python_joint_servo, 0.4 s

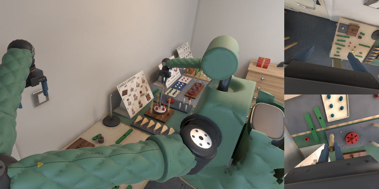R joints 69 80 -84 72 -89 74 -99, 675 -878 170, 1 0 -100, -100 -2 -1, 18. L joints 110 59 -90 103 103 -103 45, 742 362 574, 0 0 -100, 0 -100 0, 110. Torso joints 769. Base. Camera -8 764 1051, 42 -75 -50, -85 -52 6
right.servo_j([1.198, 1.397, -1.461, 1.260, -1.555, 1.290, -1.732])
right.gripper.move(0.018)
left.servo_j([1.912, 1.024, -1.579, 1.791, 1.805, -1.802, 0.794])
left.gripper.move(0.110)
torso.move(0.769)
base.move(0.000, 0.000, 0.000)

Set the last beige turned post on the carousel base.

right.servo_j([1.219, 1.545, -1.424, 1.535, -1.572, 1.353, -1.710])
right.gripper.move(0.000)
